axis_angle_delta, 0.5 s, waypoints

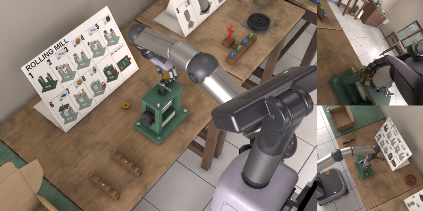R 520 -257 191, 0 0 -100, -96 -27 0, 23, tips 13 22 104, 18 57 106, 3 58 105, -10 51 102. Base. Camera -21 465 1241, 37 -46 -81, -78 -62 0

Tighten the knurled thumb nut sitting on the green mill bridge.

position: 0.1 0.1 0.0; rotation: 0.01 0.01 1.00 21.1; gripper: 3.3; thumb: 0.0 -0.6 0.0; index: 0.0 0.6 0.0; middle: 0.0 0.6 0.0; ring: 0.0 0.7 0.0
base: 0.0 0.0 0.0
